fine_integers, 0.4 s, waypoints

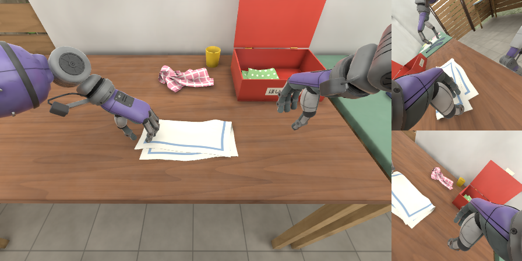R 495 -216 131, 0 0 -100, 98 18 0, 40, tips 15 19 124, 21 74 125, 4 74 125, -13 75 121. L 510 150 37, 1 0 -100, 3 100 0, 25, tips 14 -27 124, 21 -66 125, 4 -66 125, -13 -68 121. Base. Head 0 49. Camera 191 0 427, 66 0 -75, 0 -100 0
49532,-21617,13127,20088,24129,32,4014,1489,1891,12426,2114,7415,12537,384,7395,12545,-1267,7505,12133,50975,14967,3726,434,31361,-27,2454,1442,-2671,12378,2112,-6610,12505,434,-6641,12529,-1293,-6752,12112,0,0,0,-6,8509

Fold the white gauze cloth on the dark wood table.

49131,-22016,13327,20099,24132,9,3973,1495,1898,12384,2113,7345,12538,387,7351,12495,-1263,7532,12128,50975,14967,2126,407,31377,-14,2402,1450,-2640,12384,2112,-6705,12478,434,-6558,12466,-1295,-6824,12116,25,-26,-2,-1,8508
